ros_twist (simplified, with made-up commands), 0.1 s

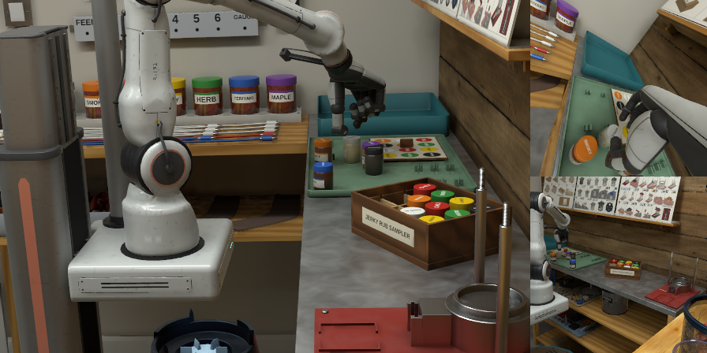R 454 357 76, 3 5 -100, 52 85 6, 24, tips 24 35 155, 24 98 157, 9 62 105, -14 57 94, -30 56 85. Base. Camera 410 -1591 509, -8 96 -26, 100 7 -4

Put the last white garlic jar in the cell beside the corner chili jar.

twist: {linear: {x: -0.002, y: 0.000, z: -0.051}, angular: {x: 0.00, y: 0.00, z: 0.00}}
gripper: {position: 0.024}
thumb: {thumb_x: 0.000, thumb_y: 0.000, thumb_z: 0.000}
index: {index_x: 0.000, index_y: 0.000, index_z: 0.000}
middle: {middle_x: 0.000, middle_y: 0.000, middle_z: 0.000}
ring: {ring_x: 0.000, ring_y: 0.000, ring_z: 0.000}
little: {little_x: 0.000, little_y: 0.000, little_z: 0.000}
cmd_vel: {linear: {x: 0.000, y: 0.000}, angular: {z: 0.00}}
